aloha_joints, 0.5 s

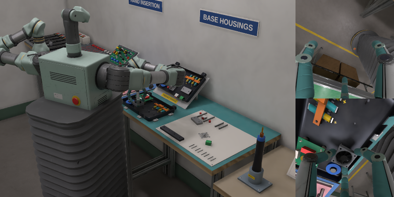R joints 75 23 -86 106 -141 111 71, 450 -60 826, 1 0 -100, -90 43 -1, 53, tips 0 -33 146, 30 18 146, -30 18 146. L joints 113 97 -79 138 -127 151 -72, 219 421 1041, 0 0 -100, 56 -83 0, 142, tips 0 82 147, 71 -41 147, -71 -41 147. Torso joints 329. Base. Camera -1076 -988 1711, 78 44 -44, 48 -88 -2
[1.976, 1.688, -1.375, 2.416, -2.225, 2.634, -1.249, 1.00, 0.000, 0.082, 0.147, 0.071, -0.041, 0.147, -0.071, -0.041, 0.147, 1.307, 0.404, -1.507, 1.844, -2.457, 1.939, 1.238, 0.37, 0.000, -0.033, 0.146, 0.030, 0.018, 0.146, -0.030, 0.018, 0.146, 0.329, 0.000, 0.000, 0.000]

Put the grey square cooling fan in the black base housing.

[1.976, 1.688, -1.375, 2.416, -2.225, 2.634, -1.249, 1.00, 0.000, 0.082, 0.147, 0.071, -0.041, 0.147, -0.071, -0.041, 0.147, 1.296, 0.403, -1.510, 1.828, -2.455, 1.930, 1.229, 0.27, 0.000, -0.024, 0.143, 0.016, 0.012, 0.142, -0.016, 0.011, 0.142, 0.329, 0.000, 0.000, 0.000]
